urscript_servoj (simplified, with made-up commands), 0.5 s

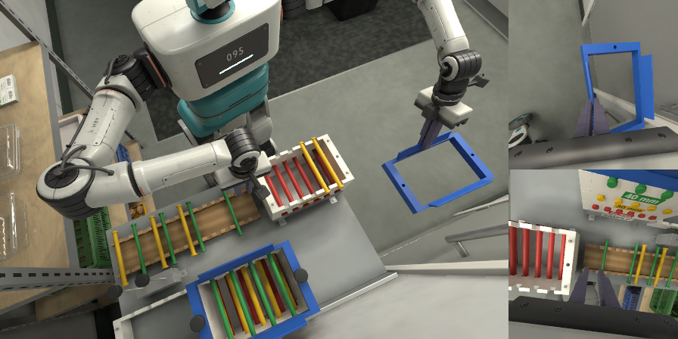R joints 108 37 -105 119 -79 85 -90, 373 -147 198, -1 -8 -100, -20 -98 8, 21. L joints 113 62 -123 89 -83 58 -78, 567 398 178, 33 -7 -94, 92 -19 34, 5. Torso joints 382. Base. Camera 589 -220 912, -33 18 -93, 56 82 -4
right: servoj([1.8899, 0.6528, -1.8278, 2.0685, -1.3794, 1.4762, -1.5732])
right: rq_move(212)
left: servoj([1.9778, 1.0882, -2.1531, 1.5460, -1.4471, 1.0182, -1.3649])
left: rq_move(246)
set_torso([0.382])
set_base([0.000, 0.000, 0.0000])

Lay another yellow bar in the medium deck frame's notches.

right: servoj([1.8390, 0.9688, -1.9693, 2.1738, -1.5724, 1.4726, -1.7642])
left: servoj([1.9849, 1.0957, -2.1522, 1.5560, -1.4539, 1.0161, -1.3600])
left: rq_move(255)
set_torso([0.381])
set_base([0.000, 0.000, -0.0003])
